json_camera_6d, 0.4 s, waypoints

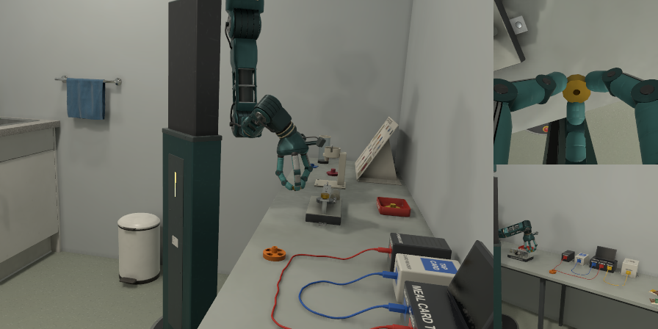R 147 62 1284, 11 99 3, -85 11 -51, 20, tips 0 -18 151, 17 10 151, -16 9 151. Base. Camera 453, 4 -98 -21
{"arm": {"position": [0.147, 0.062, 1.284], "rotation": [0.513, -0.034, -0.858, -0.851, 0.111, -0.513], "gripper": 0.020, "thumb": [0.000, -0.018, 0.151], "index": [0.017, 0.010, 0.151], "middle": [-0.016, 0.009, 0.151]}, "base": [0.000, 0.000, 0.000]}

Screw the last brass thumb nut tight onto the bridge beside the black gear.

{"arm": {"position": [0.236, 0.031, 1.401], "rotation": [0.634, -0.363, -0.683, -0.686, 0.146, -0.713], "gripper": 0.006, "thumb": [0.000, -0.008, 0.146], "index": [0.002, 0.001, 0.143], "middle": [-0.002, 0.001, 0.144]}, "base": [0.000, 0.000, 0.000]}
